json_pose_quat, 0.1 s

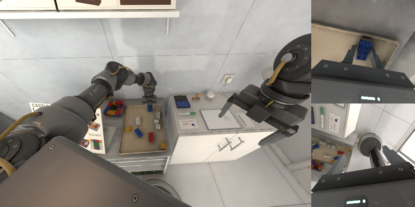R 381 -145 404, 0 0 -100, -51 -86 0, 110. L 633 300 25, 0 -1 -100, 44 -90 1, 42. Base. Camera 124 31 686, 63 27 -73, 39 -92 0
{"right": {"position": [0.381, -0.145, 0.404], "rotation": [0.000, 0.965, -0.262, -0.001], "gripper": 0.110}, "left": {"position": [0.633, 0.300, 0.025], "rotation": [0.003, 0.975, 0.224, 0.000], "gripper": 0.042}, "base": [0.000, 0.000, 0.000]}

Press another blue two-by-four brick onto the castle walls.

{"left": {"position": [0.634, 0.300, 0.025], "gripper": 0.019}}
